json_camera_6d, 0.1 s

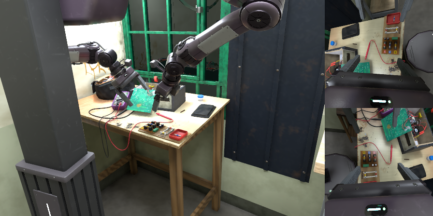R 3 -32 1054, -21 59 78, 55 -58 60, 110. L -109 -57 1130, 59 75 30, -52 64 -56, 110. Base. Camera 509, -5 -93 -37
{"right": {"position": [0.003, -0.032, 1.054], "rotation": [-0.806, -0.556, 0.203, 0.552, -0.583, 0.596], "gripper": 0.110}, "left": {"position": [-0.109, -0.057, 1.130], "rotation": [0.613, -0.173, -0.771, -0.525, 0.641, -0.561], "gripper": 0.110}, "base": [0.000, 0.000, 0.000]}

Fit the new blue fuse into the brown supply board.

{"right": {"position": [0.002, -0.031, 1.053], "rotation": [-0.809, -0.552, 0.203, 0.550, -0.588, 0.593], "gripper": 0.110}, "left": {"position": [-0.110, -0.057, 1.130], "rotation": [0.613, -0.174, -0.771, -0.524, 0.641, -0.561], "gripper": 0.110}, "base": [0.000, 0.000, 0.000]}
